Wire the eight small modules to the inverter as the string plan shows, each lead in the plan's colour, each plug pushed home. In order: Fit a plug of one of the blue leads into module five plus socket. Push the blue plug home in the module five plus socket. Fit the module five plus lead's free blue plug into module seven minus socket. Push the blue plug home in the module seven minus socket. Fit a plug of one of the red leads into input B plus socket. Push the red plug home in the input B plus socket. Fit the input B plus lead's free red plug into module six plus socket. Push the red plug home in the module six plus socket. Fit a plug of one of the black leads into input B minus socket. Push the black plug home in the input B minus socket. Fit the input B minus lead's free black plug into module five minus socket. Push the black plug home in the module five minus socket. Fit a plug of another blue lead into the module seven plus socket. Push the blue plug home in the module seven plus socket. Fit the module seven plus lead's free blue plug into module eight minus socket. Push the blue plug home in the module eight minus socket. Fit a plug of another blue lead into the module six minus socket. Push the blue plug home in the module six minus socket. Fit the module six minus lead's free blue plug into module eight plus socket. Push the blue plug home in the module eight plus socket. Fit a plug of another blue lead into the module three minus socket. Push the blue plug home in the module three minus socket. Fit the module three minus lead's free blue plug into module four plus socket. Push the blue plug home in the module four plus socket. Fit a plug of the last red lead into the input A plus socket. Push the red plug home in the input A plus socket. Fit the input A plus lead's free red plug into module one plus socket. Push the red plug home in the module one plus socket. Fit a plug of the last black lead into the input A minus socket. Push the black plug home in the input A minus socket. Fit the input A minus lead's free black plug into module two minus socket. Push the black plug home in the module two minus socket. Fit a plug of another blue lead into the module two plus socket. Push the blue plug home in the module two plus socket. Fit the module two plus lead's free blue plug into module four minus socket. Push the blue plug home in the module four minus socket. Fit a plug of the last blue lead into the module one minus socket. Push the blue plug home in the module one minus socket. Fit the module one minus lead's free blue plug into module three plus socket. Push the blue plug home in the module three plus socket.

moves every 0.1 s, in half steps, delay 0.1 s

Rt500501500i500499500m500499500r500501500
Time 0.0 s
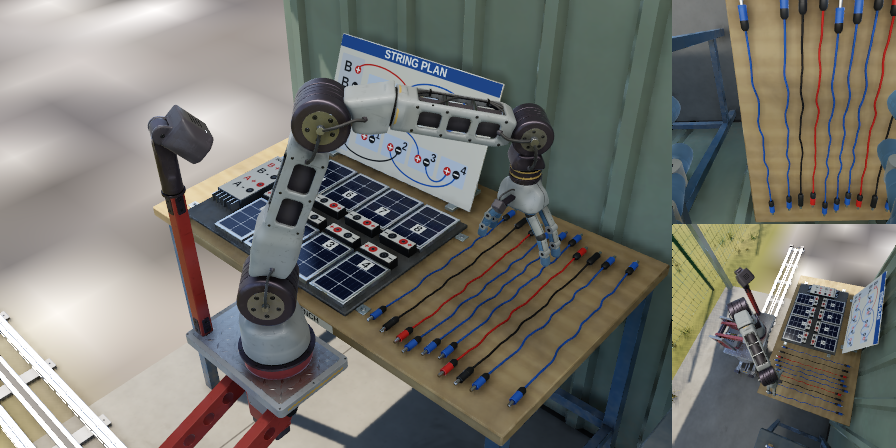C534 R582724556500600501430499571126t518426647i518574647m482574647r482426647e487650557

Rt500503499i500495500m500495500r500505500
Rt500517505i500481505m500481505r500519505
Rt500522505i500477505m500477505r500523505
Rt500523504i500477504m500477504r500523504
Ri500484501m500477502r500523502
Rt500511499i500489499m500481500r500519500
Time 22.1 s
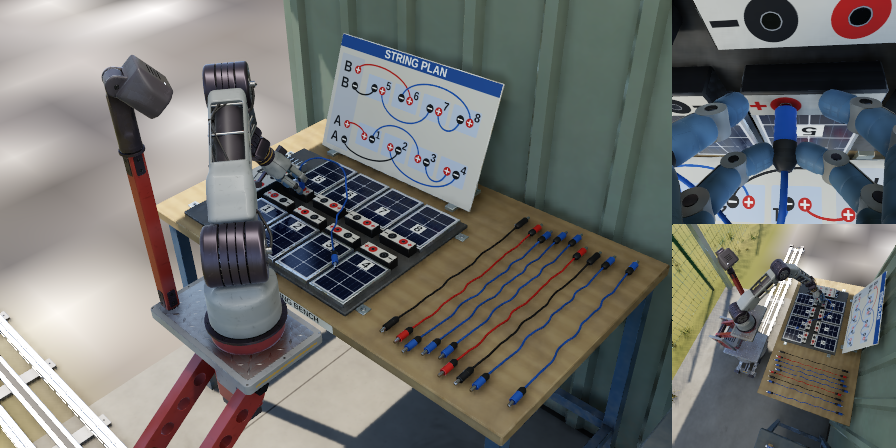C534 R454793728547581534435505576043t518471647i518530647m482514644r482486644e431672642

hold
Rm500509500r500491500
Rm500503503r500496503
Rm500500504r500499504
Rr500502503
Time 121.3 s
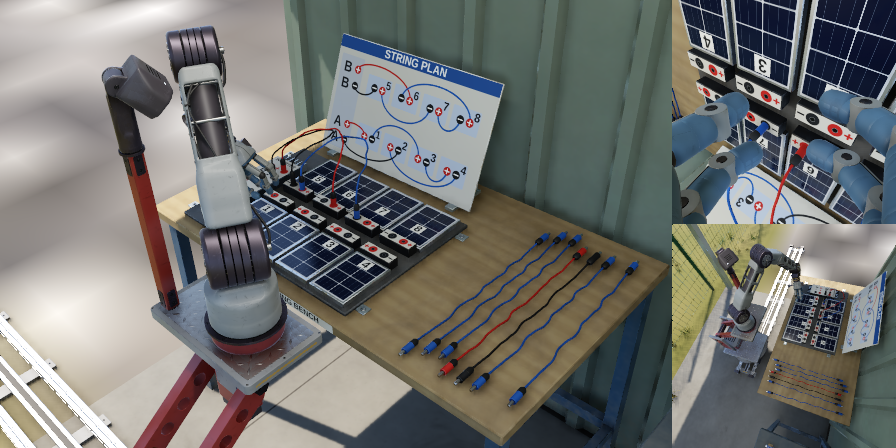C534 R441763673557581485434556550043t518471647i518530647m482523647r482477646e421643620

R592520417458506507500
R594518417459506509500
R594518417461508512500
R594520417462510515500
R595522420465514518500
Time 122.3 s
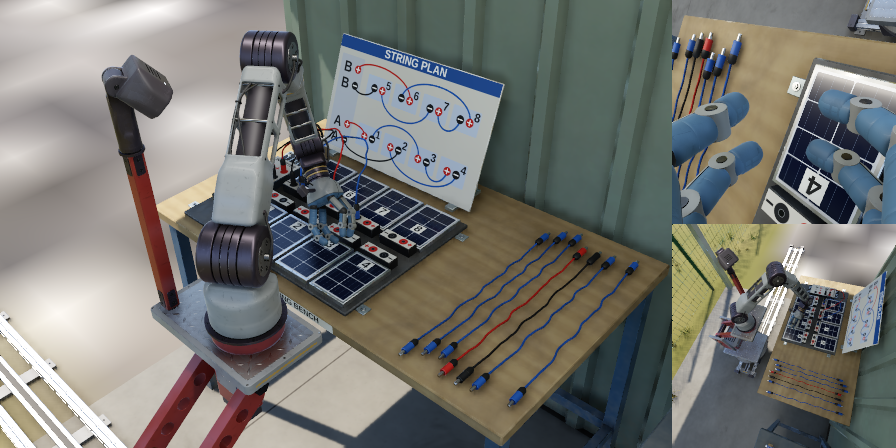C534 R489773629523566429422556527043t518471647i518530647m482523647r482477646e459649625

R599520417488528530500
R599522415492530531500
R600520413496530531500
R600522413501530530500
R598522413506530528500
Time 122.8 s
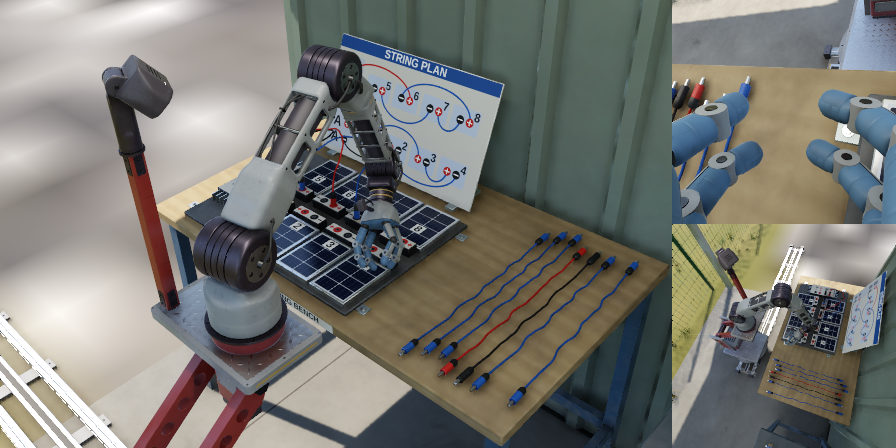C534 R513778607486562423418536544043t518471647i518530647m482523647r482477646e490657618

R596524412509530525500
R589530413512528524500
R580540416514524525500
R557554430512516524500
R533562451508510523500
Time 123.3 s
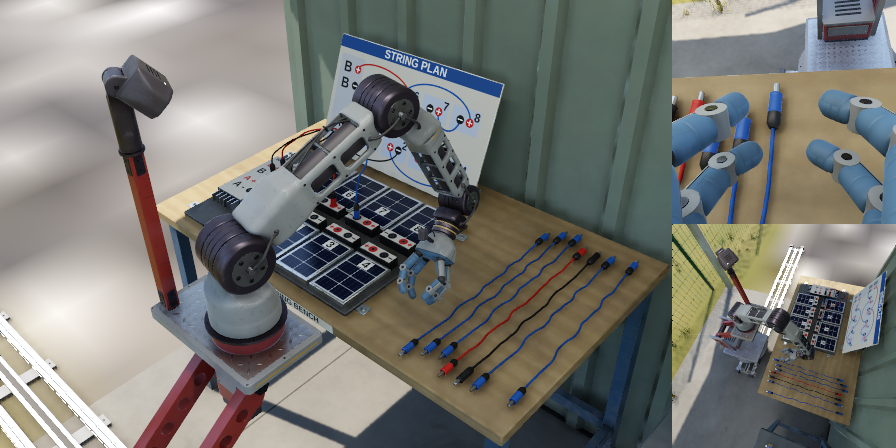C534 R535786585453561437426512566043t518471647i518530647m482523647r482477646e518667598

R511556472506504517500
R502542484504502512500
R499522493
hold
hold
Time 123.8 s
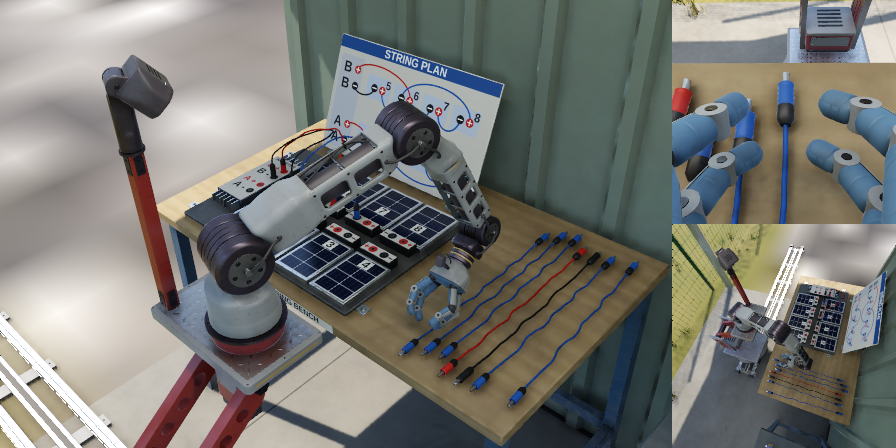C534 R538797580444557441428500569043t518471647i518530647m482523647r482477646e528681593

R487506490500500494500
R470514477501500487500
R459518468500500483500
R460522466501500481500
R466522471501502481500
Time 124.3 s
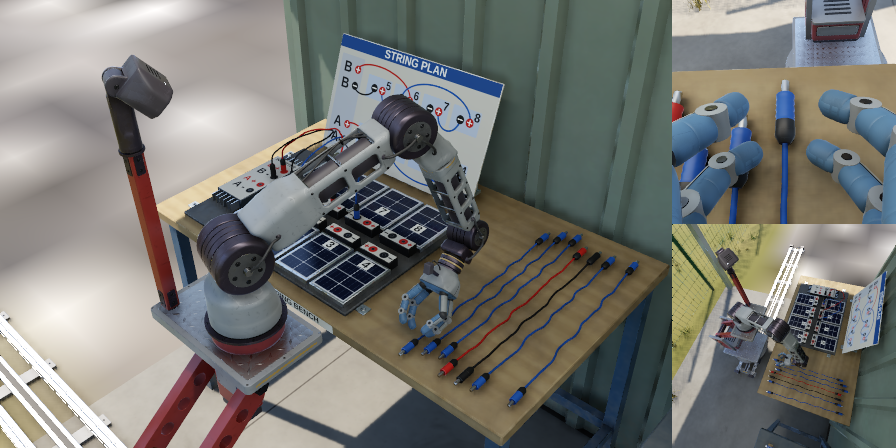C534 R532800575449562441428507569043t518471647i518530647m482523647r482477646e527677592

R476520479502502486500
R485514490502502496500
R492510499501502507500
R499506508502502516500
R498504514501500520500
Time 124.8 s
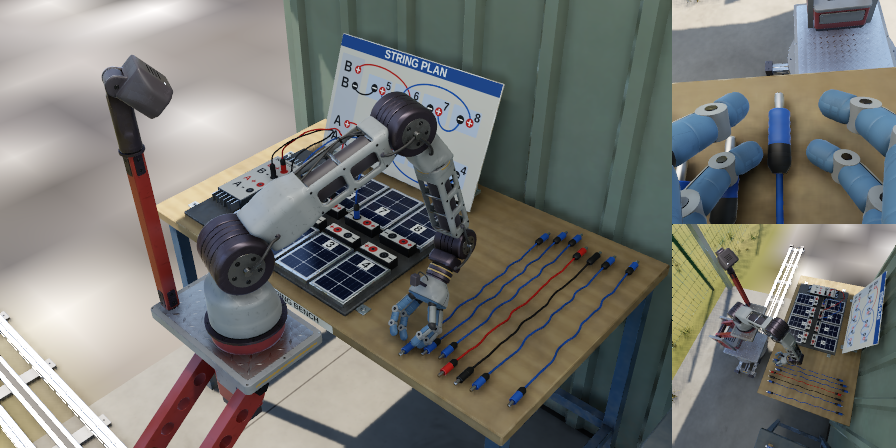C534 R527804572451565442429509570043t518471647i518530647m482523647r482477646e526674591

R499504513499500519500
R500504511498500516500
R502502505498500510500
hold
hold
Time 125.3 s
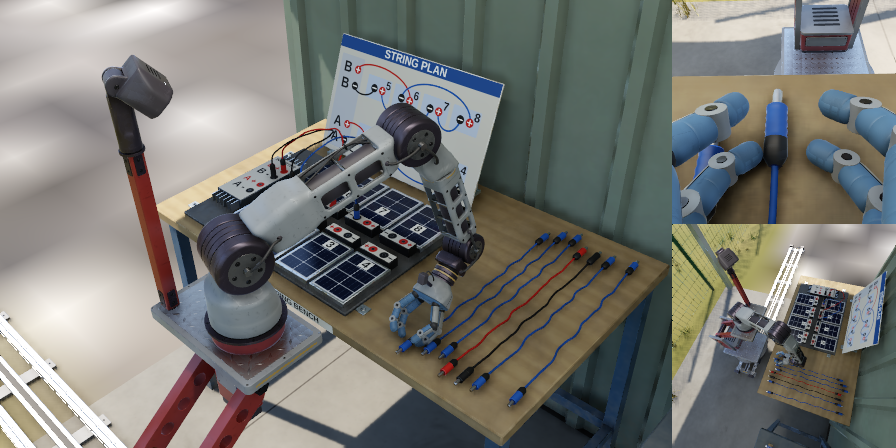C534 R527805574443558442429500570043t518471647i518530647m482523647r482477646e529681592

hold
R498502499
R499502497
hold
hold
hold
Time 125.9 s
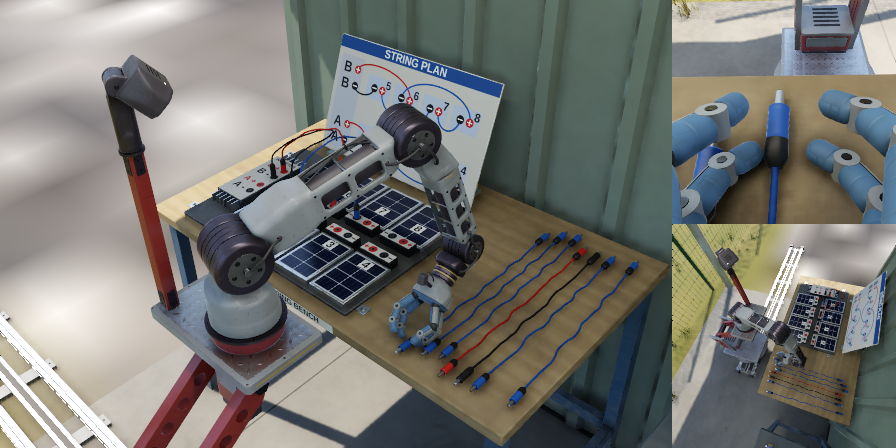C534 R527805574443558442429500570043t518471647i518530647m482523647r482477646e529682592

Rm500486499r500514499
Rm500480493r500520493
Rm500480493r500520493
Rm500481491r500519491
Rm500481491r500519491
hold
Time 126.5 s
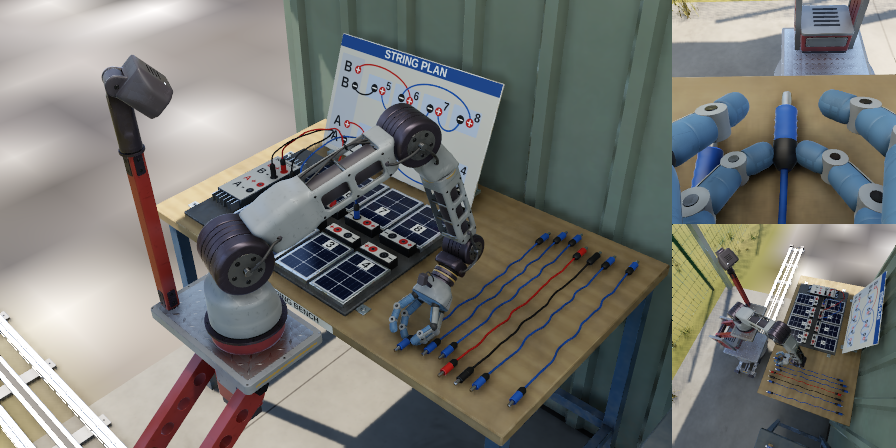C534 R527805574443558442429500570043t518471647i518530647m482514645r482486644e529682592

hold
hold
hold
R497474501500502500500
R493444501499506497500
R479414504497520492500
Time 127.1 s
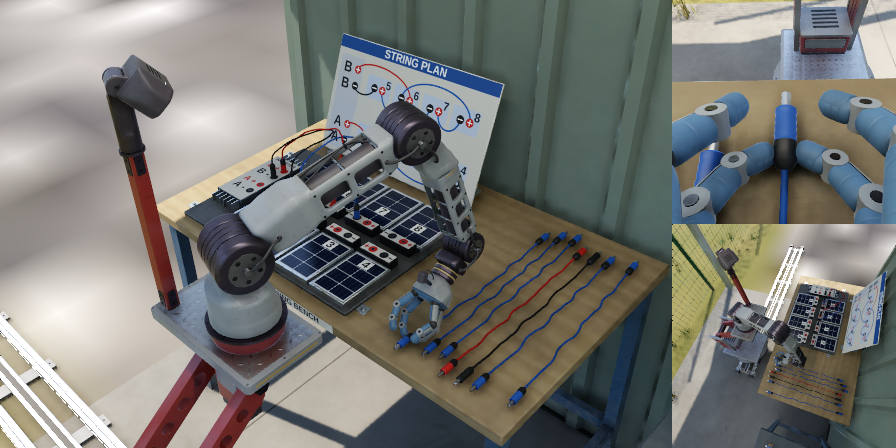C534 R526801574442558442429500571043t518471647i518530647m482514645r482486644e528680592

R465398507494534489500
R454384507491546485500
R451380510489552485500
R448380511492554484500
R448380511492554484500
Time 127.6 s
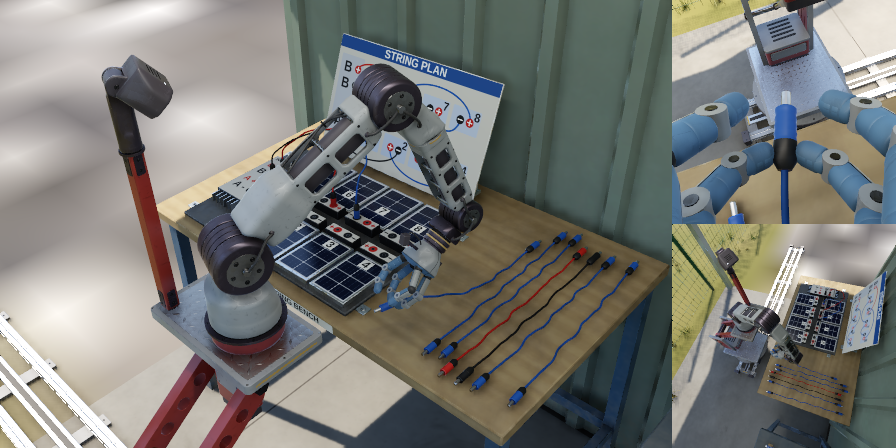C534 R516774576432562460459513590043t518471647i518530647m482514645r482486644e518655583

R446380510493556486500
R447380513495556487500
R445380514495556485500
R444382516498554484500
R442384520502554484500
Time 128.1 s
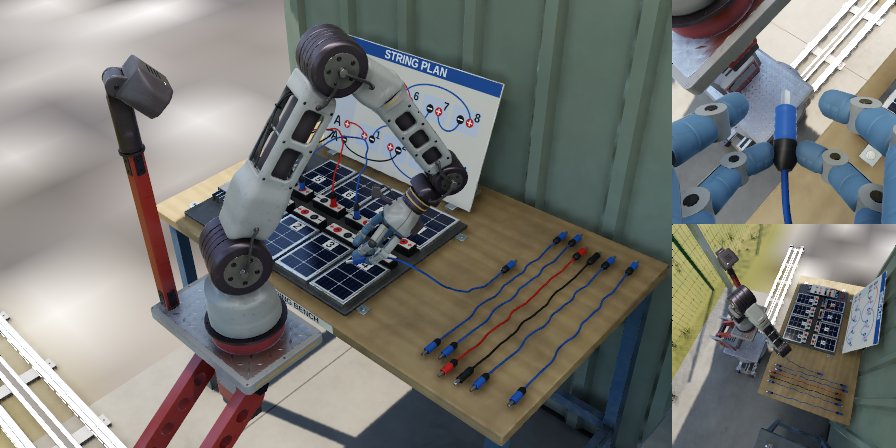C534 R502743581430571491508520598043t518471647i518530647m482514645r482486644e493628567

R443388522504552484500
R440390525506548485500
R440394530509544484500
R437398537512538486500
R439402549516532487500
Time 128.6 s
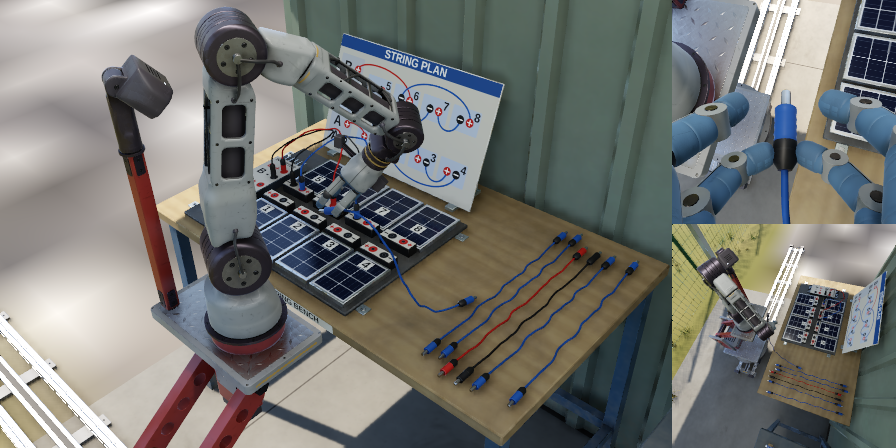C534 R488715588445580523551510586043t518471647i518530647m482514645r482486644e452612550

R439408564516524492500
R444418574515514495500
R455446579513492488500
R466476579512470475500
R479508578510456465500
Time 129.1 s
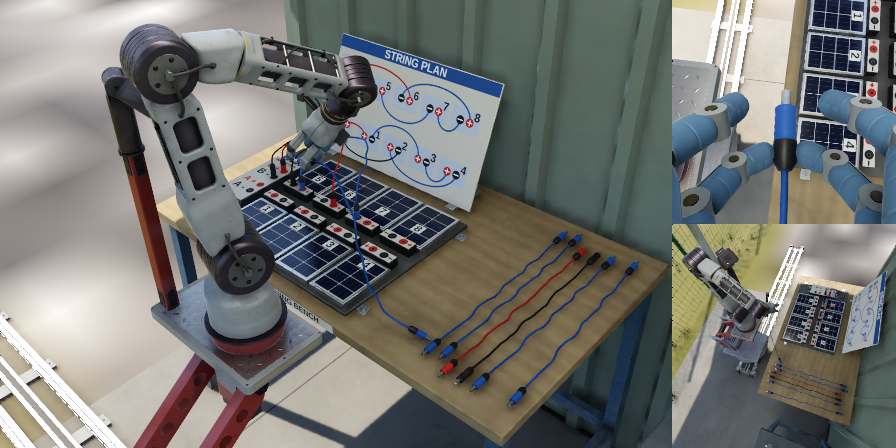C534 R474695606456582538558494581043t518471647i518530647m482514645r482486644e424613538

R493532575507452462500
R506552576506450459500
R514562577507450457500
R522574578507452455500
R529582577507452455500
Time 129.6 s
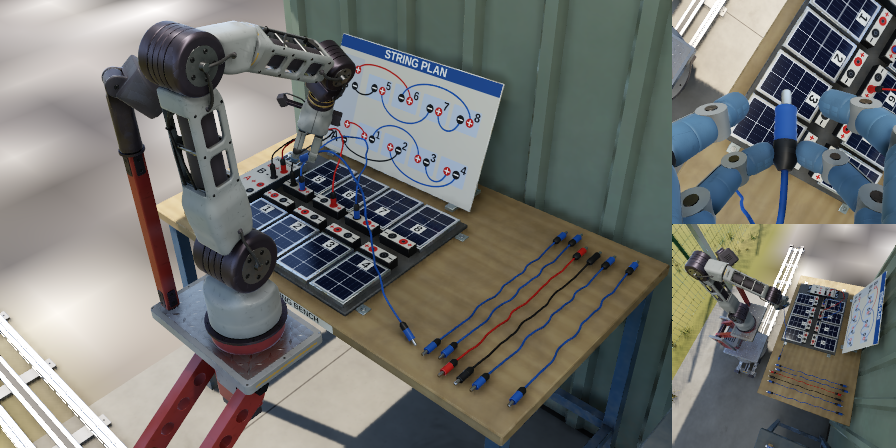C534 R474706625473592527515476596043t518471647i518530647m482514645r482486644e434612539

R539588574506452453500
R547592571506454453500
R552596569507454455500
R555598566507454457500
R555600566506454459500
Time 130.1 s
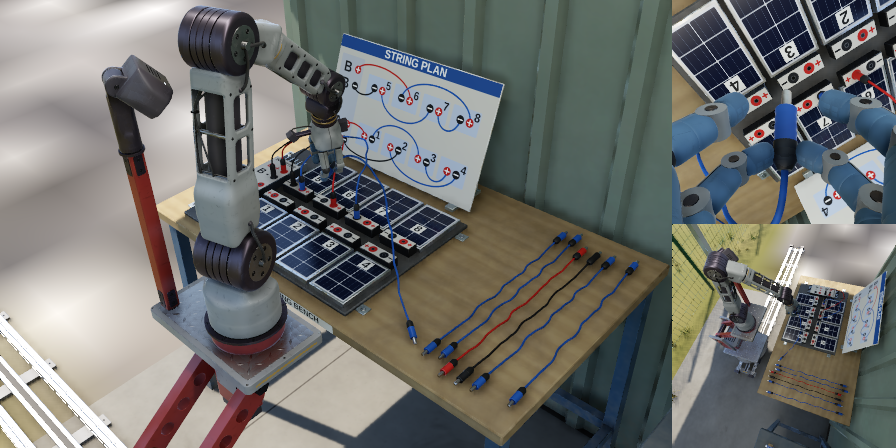C534 R485729643500596527466475590043t518471647i518530647m482514645r482486644e446612557

R551602566506452459500
R548604567507452462500
R544604568508452464500
R541604569509452467500
R537604569511452468500
